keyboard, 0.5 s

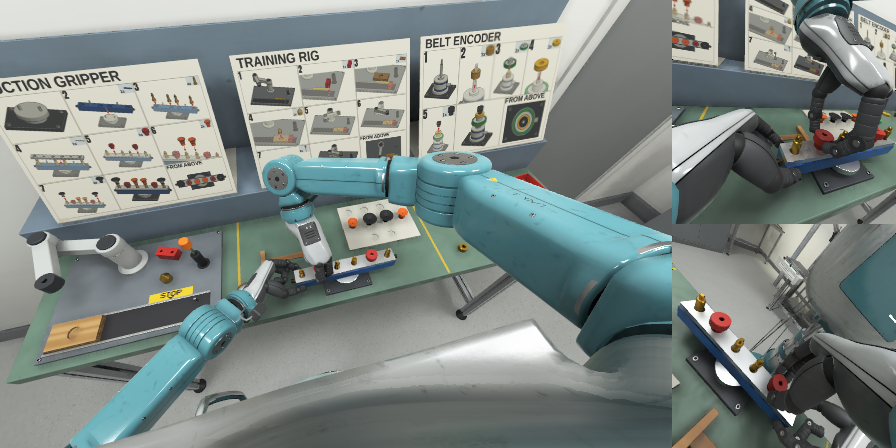R -37 529 262, 0 100 0, 39 0 -92, 23, tips 15 27 124, 21 66 125, 4 65 125. L -86 570 248, 76 62 20, 25 0 -97, 17, tips 15 -25 124, 14 -69 125, 6 -45 63. Base. Head -14 54. Camera 615, 0 81 58, 100 0 0

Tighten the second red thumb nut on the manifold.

R> f1 s1 e42 x19 thumb 2 21 -7 index -1 -13 -5 middle 0 -7 -3 L> x15
